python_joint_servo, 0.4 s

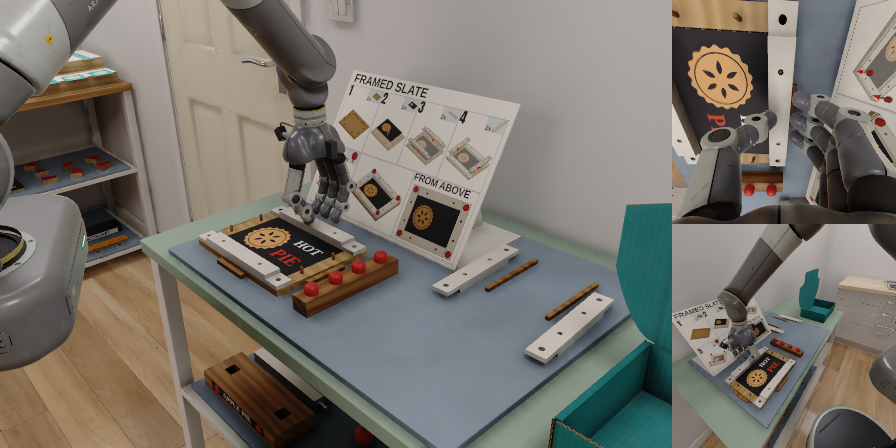R joints -41 49 0 86 -15 53 3, 538 409 66, 2 0 -100, 91 42 1, 17, tips 0 -21 176, 30 19 178, 0 19 178, -30 19 178. Torso joints 777. Base. Camera 298 -665 563, 22 87 -43, 96 -27 -4
arm.servo_j([-0.715, 0.849, -0.003, 1.495, -0.256, 0.917, 0.053])
arm.gripper.move(0.017)
arm.move_thumb(0.000, -0.021, 0.176)
arm.move_index(0.030, 0.019, 0.178)
arm.move_middle(0.000, 0.019, 0.178)
arm.move_ring(-0.030, 0.019, 0.178)
torso.move(0.777)
base.move(0.000, 0.000, 0.000)

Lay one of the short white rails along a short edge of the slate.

arm.servo_j([-0.701, 0.791, -0.052, 1.533, -0.218, 0.941, 0.167])
arm.gripper.move(0.016)
arm.move_thumb(0.000, -0.021, 0.177)
